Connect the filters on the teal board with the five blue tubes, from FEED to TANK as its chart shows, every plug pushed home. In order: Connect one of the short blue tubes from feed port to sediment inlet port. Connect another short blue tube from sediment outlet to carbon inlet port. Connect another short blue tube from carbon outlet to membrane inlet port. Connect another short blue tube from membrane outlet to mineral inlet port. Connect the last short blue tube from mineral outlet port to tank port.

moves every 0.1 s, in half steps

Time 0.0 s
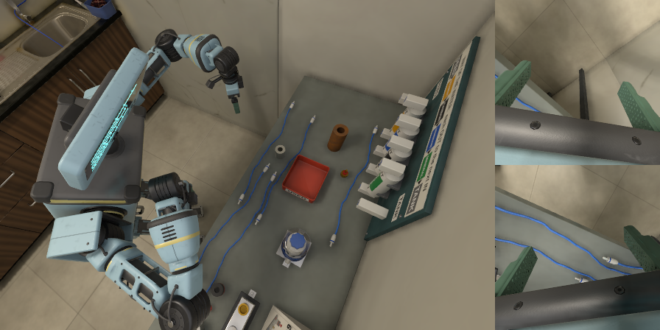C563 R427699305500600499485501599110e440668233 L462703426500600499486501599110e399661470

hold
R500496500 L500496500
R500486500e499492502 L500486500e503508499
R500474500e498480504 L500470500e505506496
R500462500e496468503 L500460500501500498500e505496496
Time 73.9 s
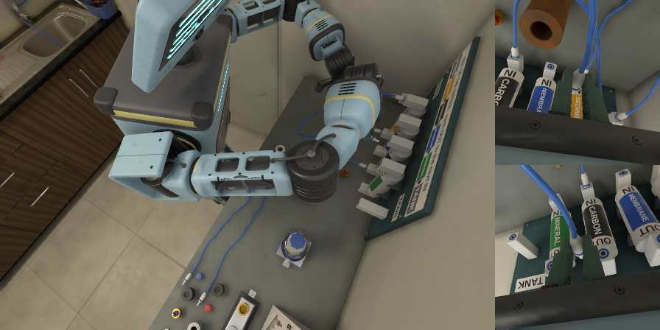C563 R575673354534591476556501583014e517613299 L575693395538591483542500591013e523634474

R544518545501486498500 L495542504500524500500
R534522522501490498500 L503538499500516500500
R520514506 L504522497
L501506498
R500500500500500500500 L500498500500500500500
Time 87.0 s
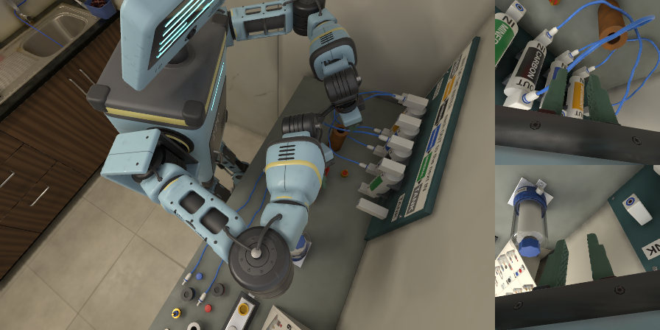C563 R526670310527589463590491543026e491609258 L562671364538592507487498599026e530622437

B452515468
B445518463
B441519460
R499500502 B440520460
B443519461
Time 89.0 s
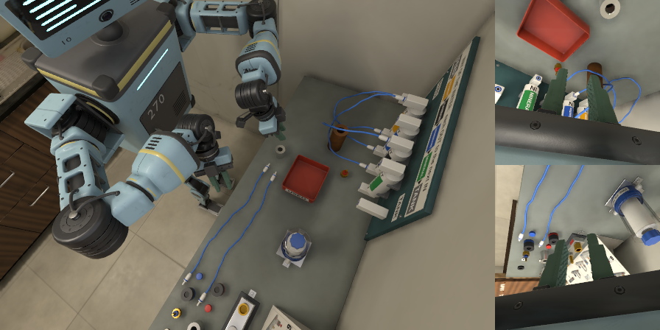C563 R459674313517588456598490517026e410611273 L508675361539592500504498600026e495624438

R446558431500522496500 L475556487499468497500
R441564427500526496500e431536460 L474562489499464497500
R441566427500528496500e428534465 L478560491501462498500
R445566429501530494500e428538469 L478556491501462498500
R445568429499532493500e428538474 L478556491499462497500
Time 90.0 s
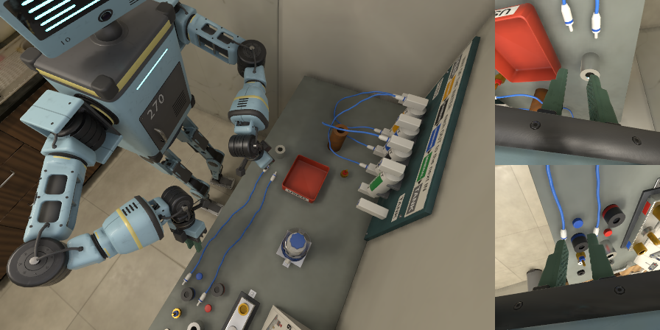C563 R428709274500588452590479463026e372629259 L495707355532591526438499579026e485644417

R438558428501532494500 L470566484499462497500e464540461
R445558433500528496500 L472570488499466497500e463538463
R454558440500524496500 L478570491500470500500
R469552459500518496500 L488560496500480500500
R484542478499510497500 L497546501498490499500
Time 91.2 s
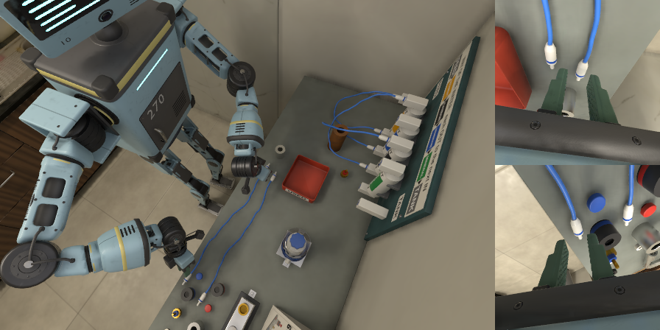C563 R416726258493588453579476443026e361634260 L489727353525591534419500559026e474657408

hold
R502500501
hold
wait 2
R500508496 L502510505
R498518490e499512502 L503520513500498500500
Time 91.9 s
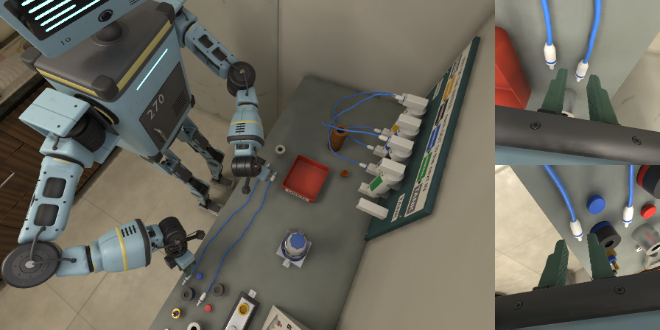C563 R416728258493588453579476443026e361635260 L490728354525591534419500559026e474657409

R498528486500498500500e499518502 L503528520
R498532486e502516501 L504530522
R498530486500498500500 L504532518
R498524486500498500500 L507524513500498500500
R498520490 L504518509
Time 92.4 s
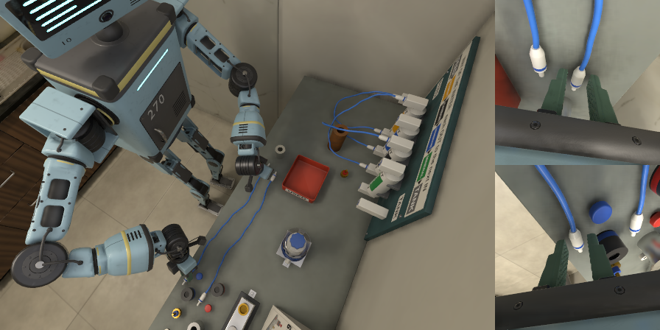C563 R416735254493588453580476444026e362638260 L491735358524591535418500557026e475661412

R499514493 L503514506
hold
hold
L500502500
hold
R498502499
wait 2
R498502499500500500475 L500502500500500500474
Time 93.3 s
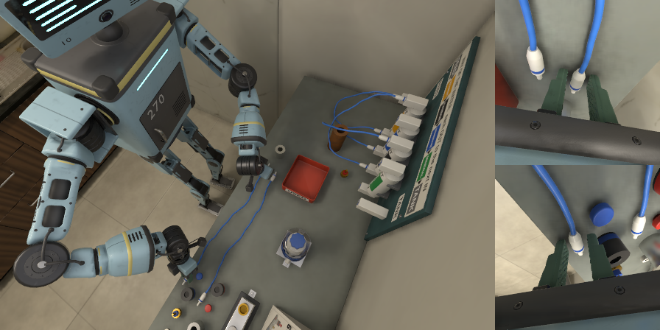C563 R416736254494588453579476444023e362639260 L491737359524591535418500557026e475662412

hold
hold
hold
hold
hold
R503488499 L502488501
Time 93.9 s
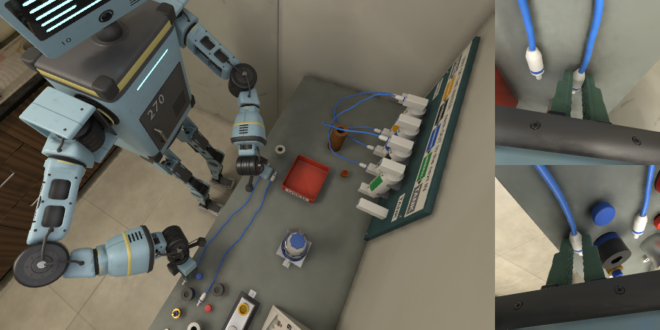C563 R415736254494588453579476444013e362639260 L491737359524591535418500557013e475662412

R503464499500498500500 L504466502500502500500e517478506
R508434506500494500500 L509434505500506500500e530460516
R515412515499490502500 L517412511500514500500e540450527
R526412525500482504500 L527410518500522500500e544448536
R537426537499474506500 L537424524502530501500
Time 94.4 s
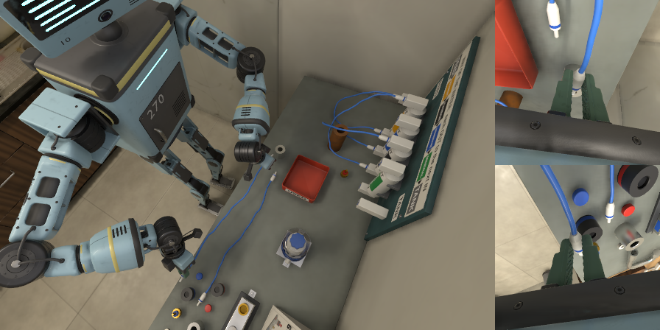C563 R420717257497588452585477453013e356634260 L496717361529591531426501568013e483652419

R546448546499470506500 L543444527502534501500
R550462551499468506500 L545458526502538501500
R553472554499466506500 L543468527500538500500
R555478560499466506500 L541472526500536500500
R558480566499466506500e567494501 L538472522500536500500
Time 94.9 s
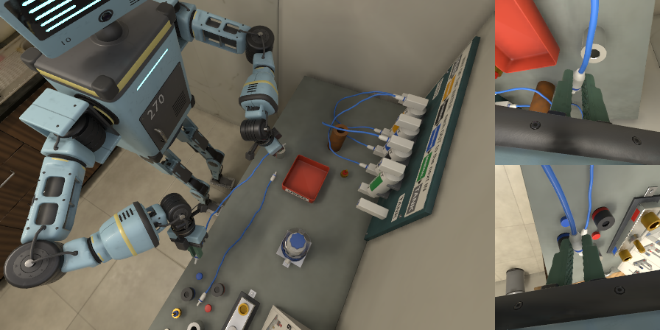C563 R434708272507587452597482482013e367633259 L507707368538591520454500589013e492643432

R561480570499466506500e575490503 L537472519502536501500
R562478575499466506500 L536468518502536501500
R562480577501466507500 L533468519499538502500
R567474580502464505500 L532460517497538501500e513464549
R568472582499464506500 L528460515500536500500
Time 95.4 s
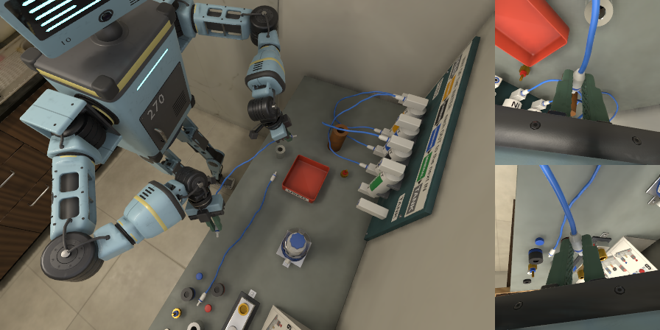C563 R451702293518588456598488515013e388631262 L516697373542591505487500599013e496635445

R566472581499464506500e588484530 L524458510500536500500
R566476581499464506500e583484532 L522460509502538501500
R566476577500464504500e576484535 L522458509502538501500
R565476574500464504500e568484538 L520460508500536500500
R563482571501464507500e563488539 L518466509499536502500
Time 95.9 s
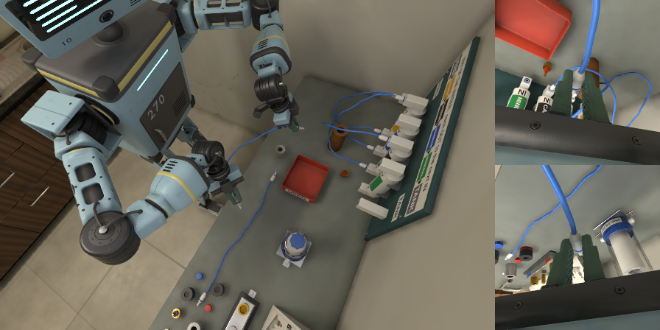C563 R468695314526589462588494547013e410627271 L522686376541591491522500597013e498628456

R563484569499464506500e558490541 L520466508499536502500
R563490566499466506500e555492542 L521472511500536500500
R564492564500466504500e553492545 L523476512500538500500
R565490565500466504500 L522476514500536500500
R564488564500470504500 L526472516500532500500
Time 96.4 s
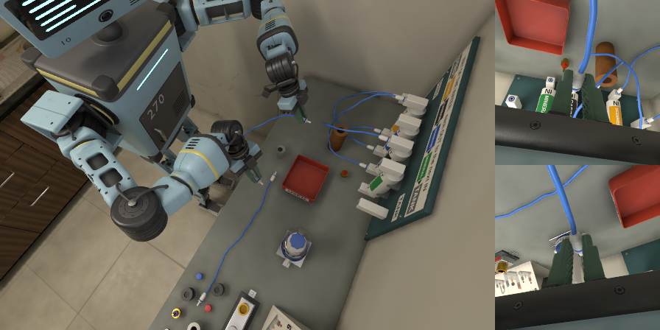C563 R485692332532590471569499572013e425625283 L528678379536591477553500585013e498624467

R555488555500478504500 L526474516500524500500
R541488544501486503500 L520478513500516500500
R525490526 L512486508500508500500
R509496509500498500500
R502500501 L500498500
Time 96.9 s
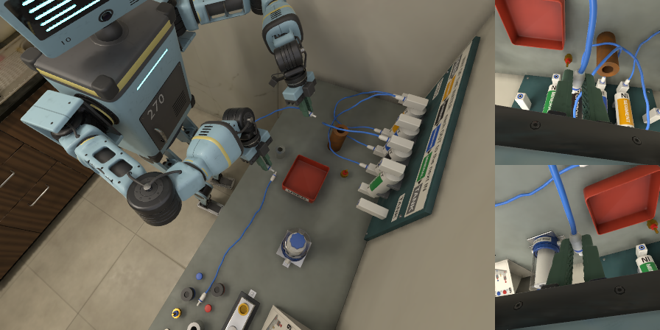C563 R493690340533591474562500578013e432625291 L532674381533591474562500579013e497623471

hold
R500500500
B501500500
B507498503
B519496507
B533493512
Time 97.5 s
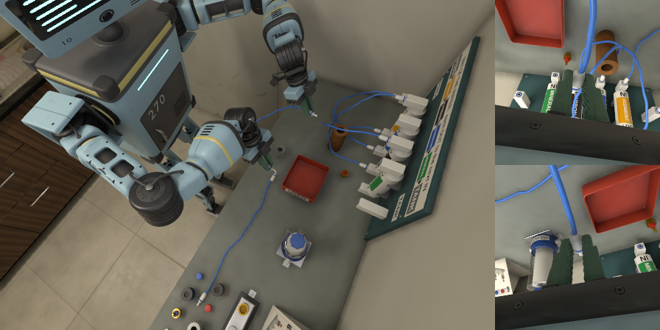C563 R496690339534590474561500579013e436625290 L534674381534590474561500579013e499623470

B546491516
B555489520
B559488522
B560488522
B558489521
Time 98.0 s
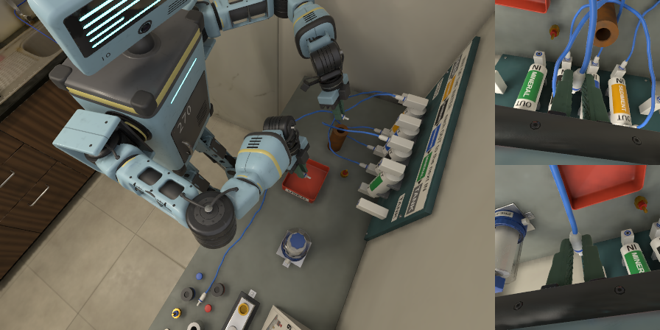C563 R526690331535591477556500583013e469625278 L561674376535591477555500583013e519623462

L500500500 B553490519
B544492516
B532494512
B518496507
hold
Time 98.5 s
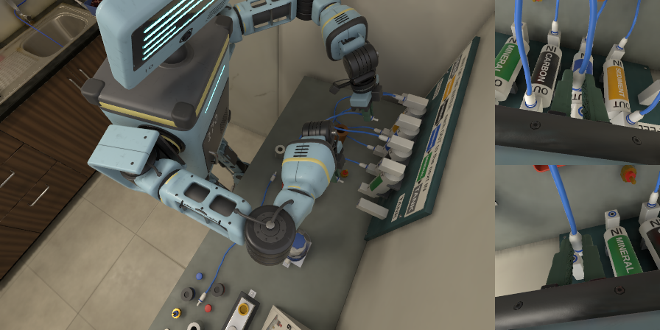C563 R548691327536591479551500586013e494625271 L581675373536591479551500586013e534623458

hold
hold
hold
R504502497500500500500
hold
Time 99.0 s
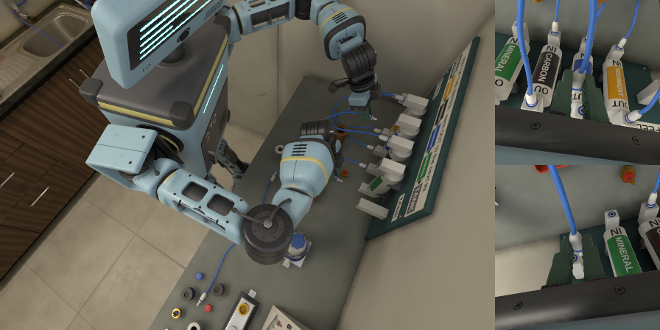C563 R547690327536591478551500586013e493625271 L580674373537591479551500586013e533623458

hold
hold
hold
hold
hold
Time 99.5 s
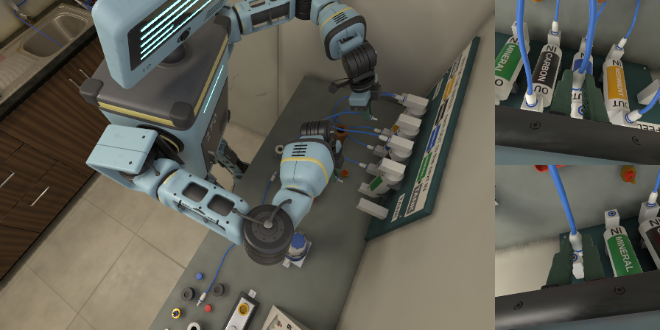C563 R547690327536591478551500586013e494625271 L580674373537591479551500586013e533623458

hold
hold
R510514498 L510498498
R520530497 L520498497
R528548494 L529500492
R534558491 L536500492
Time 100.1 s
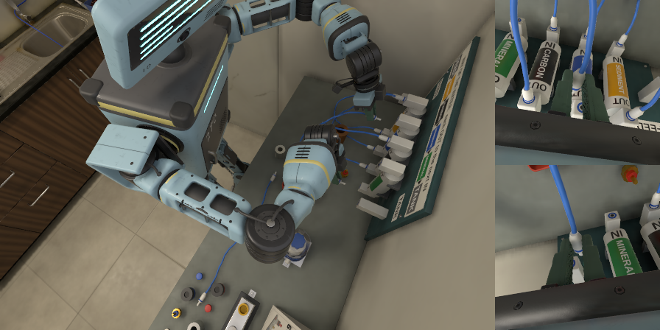C563 R551696326536591478551500586013e494628272 L584674373536591479551500586013e534623456

R538562492 L540498492
R538560492e508530520 L540496492
R528546494 L529500492
R517528493 L516504495
R507514495 L505504498
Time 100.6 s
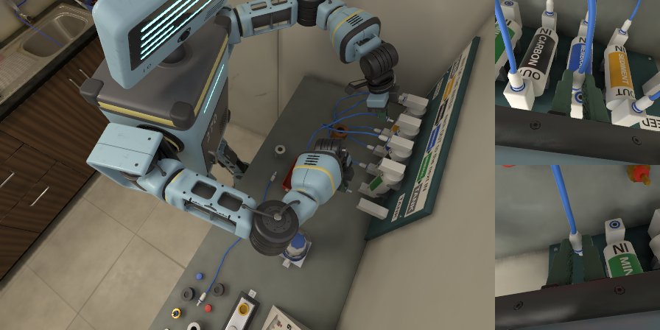C563 R559710324536591479551500586013e496636276 L592674371536591478551500586013e535624450

hold
hold
hold
hold
L510498507502500501500
L517498515
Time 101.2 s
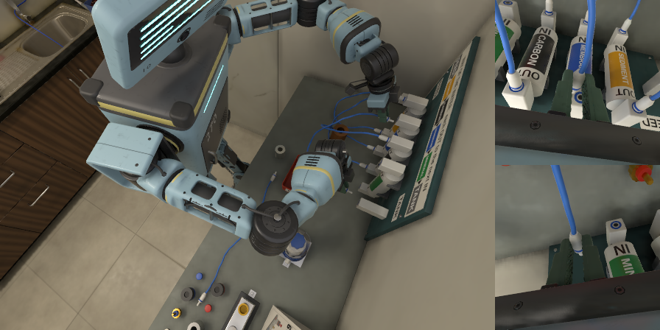C563 R559710324536591479551500586013e496636276 L593674371536591479551500586013e535624450

L514498512
L508500506
L507498499
R500500500 L510498494
L514500491
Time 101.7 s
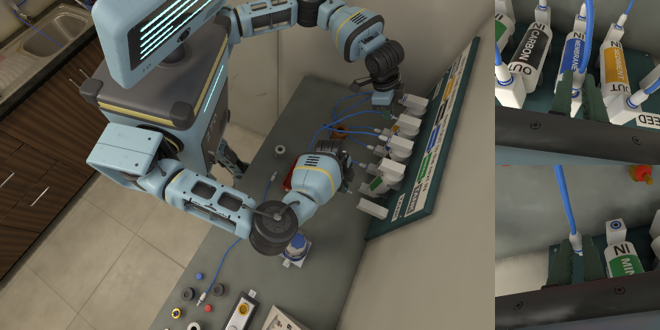C563 R559710324536591479551500586013e496636276 L596674372536591479551500586013e535624449

L514502491
L510500494
L509502496500500500500
R503502499
L506502497
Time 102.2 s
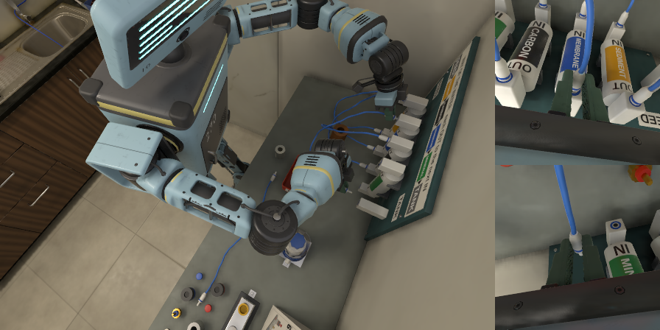C563 R559710324536591479551500586013e496636276 L597674372535591480551500586013e536624447

L506502497
L513500493
L517500489
L523500487
L526500484
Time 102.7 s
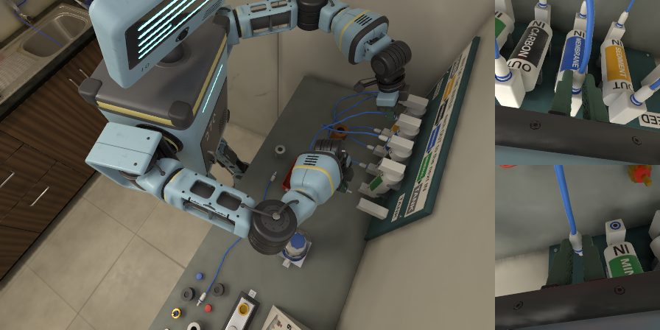C563 R559710325536591479551500586013e496636276 L598674371534592481550500586013e536625445

L529500483
L532498483
L529498483
L523498485
L516498490
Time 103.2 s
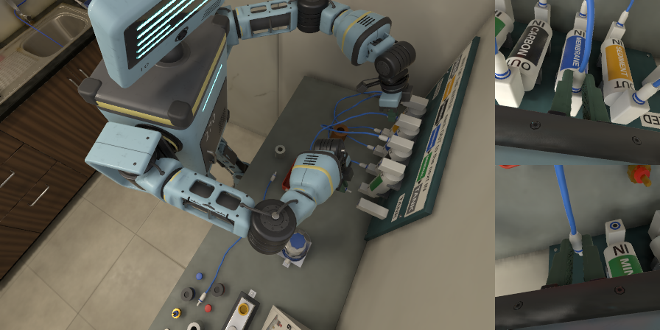C563 R559710325537591478551500586013e496636276 L599674371533593481550500586013e536625442

L510500494e498494517
L504500497
L500500500
L498500499
hold
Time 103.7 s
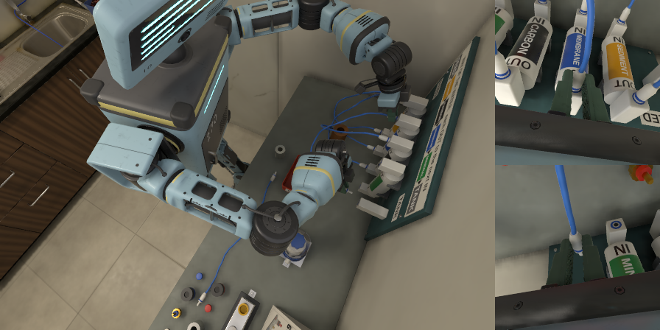C563 R559710324536591479551500586013e496636276 L599674371535591480550500586013e536624446

L498500499
hold
L497500501500500500513
hold
hold
L502500501
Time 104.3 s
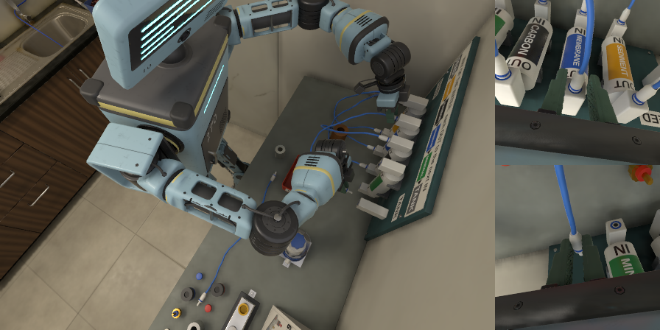C563 R559710324536591479551500586013e496636276 L599674371536591480550500586026e536624446

R501502503 L502498501
R507510513 L496488503
R515522523 L488474505
R522534536 L477462515
R528544546 L467458521
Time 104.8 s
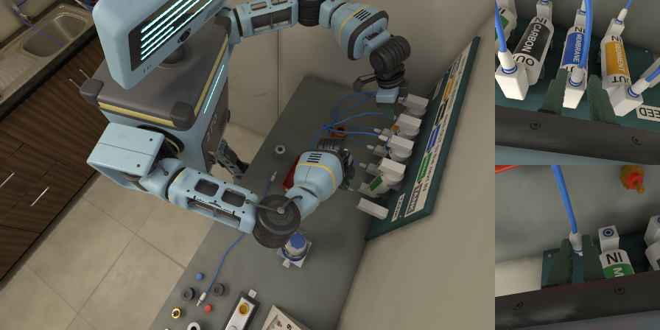C563 R562715329536591479551500586013e498640282 L596669372536591480550500586026e535622449

R531546550 L468464519498500499500
R530544547e512528567 L475470514
R523534534 L483480511
R515522519 L487486507
R507514508 L494496503
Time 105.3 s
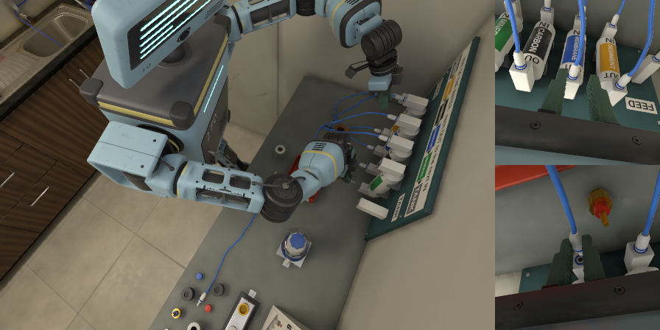C563 R569725339536591479551500586013e501647297 L590662376536591479550500586026e534618456

hold
R500498500
hold
R501500498
R503498490
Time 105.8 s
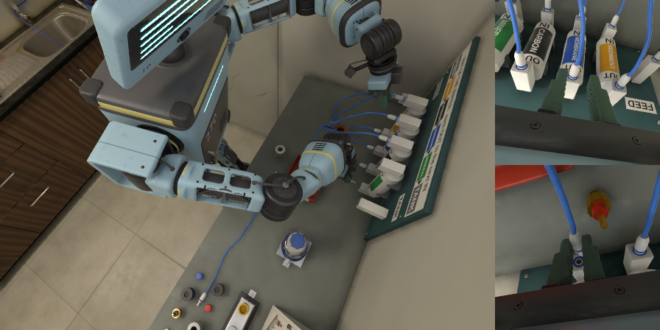C563 R569725339536591479551500586013e501647297 L590662376536591479550500586026e534618456

R507498481
R510498480
R511498488
R512498490
R514500491
